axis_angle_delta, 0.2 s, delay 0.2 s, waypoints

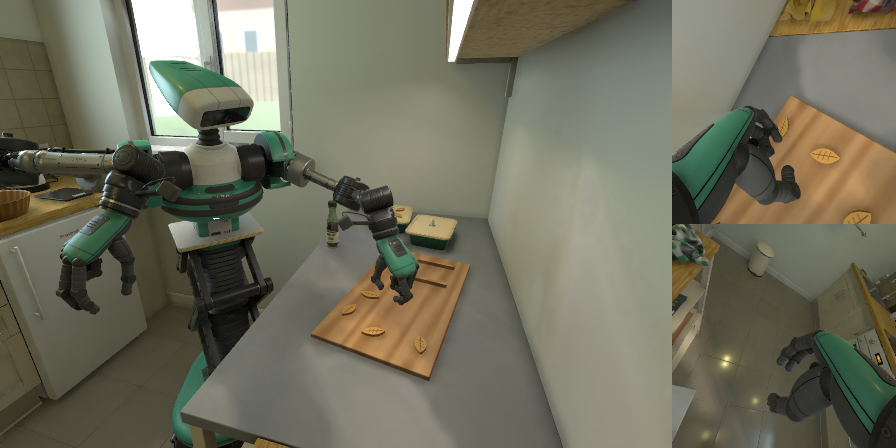R 542 -304 229, 1 0 -100, 45 -89 0, 40, tips 15 20 124, 24 74 125, 6 74 125, -10 40 66, -22 39 59. L 654 209 107, -16 -3 -99, -98 -8 16, 21, tips 16 -22 106, 17 -71 107, 6 -44 74, -10 -40 66, -21 -39 59. Base. Camera 1144 -248 540, -78 50 -36, 54 84 0

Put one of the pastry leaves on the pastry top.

right position: 0.1 0.1 0.0; rotation: -0.96 0.26 0.12 0.2; gripper: 4.0; thumb: 0.0 0.0 0.0; middle: 0.0 0.0 0.0; ring: 0.0 0.0 0.0; little: 0.0 0.0 0.0
left position: -0.4 -1.5 -2.8; rotation: -0.02 -0.26 -0.97 17.6; gripper: 2.2; thumb: 0.0 0.0 0.0; index: 0.0 -0.2 0.0; middle: 0.1 0.0 0.1; ring: 0.0 0.0 0.1; little: 0.1 0.0 0.0
base: 0.0 0.0 0.0
